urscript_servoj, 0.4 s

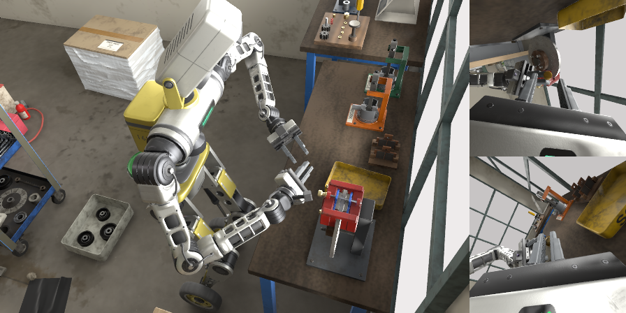R joints 15 22 -43 105 -88 32 -17, 398 80 926, 27 96 -6, 66 -23 -72, 11. L joints 4 71 -57 129 -95 -23 113, 357 134 912, 72 -69 -10, 66 63 41, 40. Torso joints 418. Base. Camera 550 -742 1989, -29 58 -76, 94 34 -10
servoj([0.2561, 0.3783, -0.7442, 1.8399, -1.5428, 0.5515, -0.3022]) # right
rq_move(230) # right
servoj([0.0703, 1.2356, -0.9916, 2.2450, -1.6535, -0.4016, 1.9691]) # left
rq_move(162) # left
set_torso([0.418])
set_base([0.000, 0.000, 0.0000])

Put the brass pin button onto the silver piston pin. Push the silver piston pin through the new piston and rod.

servoj([0.2555, 0.3778, -0.7434, 1.8392, -1.5409, 0.5521, -0.3043]) # right
rq_move(255) # right
servoj([0.0838, 1.2020, -0.9812, 2.2348, -1.6019, -0.3728, 1.9171]) # left
set_base([0.000, 0.000, 0.0002])
